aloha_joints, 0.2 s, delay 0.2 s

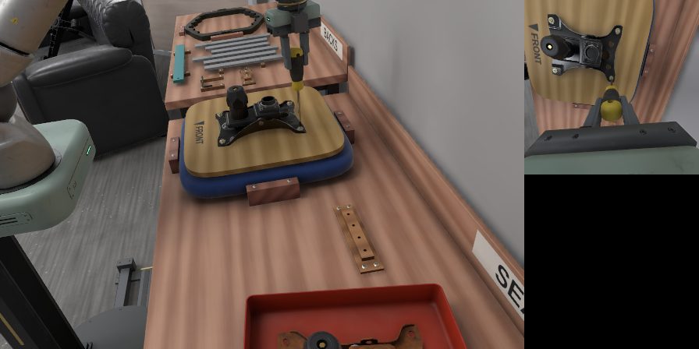R joints -24 44 -16 72 12 66 84, 651 155 263, 0 0 -100, 98 22 0, 31. Torso joints 559. Base. Camera 492 -770 624, 4 81 -58, 99 -13 -11
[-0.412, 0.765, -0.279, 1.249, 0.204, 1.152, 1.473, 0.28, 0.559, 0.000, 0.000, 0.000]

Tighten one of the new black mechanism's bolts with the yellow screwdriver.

[-0.290, 0.765, -0.066, 1.224, 0.046, 1.156, 0.613, 0.20, 0.559, 0.000, 0.000, 0.000]
